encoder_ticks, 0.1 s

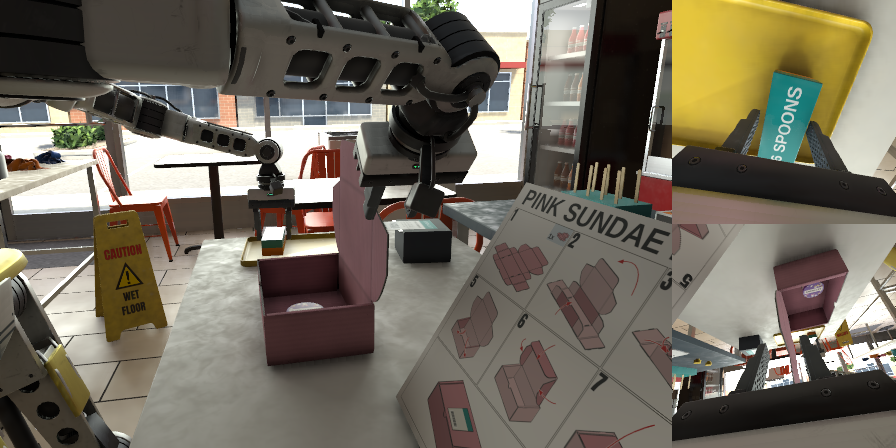R joints 86 42 -90 63 131 -73 -76, 560 -178 236, 1 69 -72, -100 2 1, 41. L joints 54 60 -70 74 77 -74 94, 462 427 40, 0 0 -100, -99 16 0, 62. Torso joints 449. Base. Camera 385 -688 357, 20 95 -25, 98 -21 -2
3023,2527,1029,2765,3536,1222,1185,41,2666,2731,1250,2892,2920,1206,3113,62,449,0,0,2048

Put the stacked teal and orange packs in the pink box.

3023,2526,1029,2765,3536,1222,1185,41,2655,2722,1249,2877,2916,1220,3108,62,449,0,0,2048
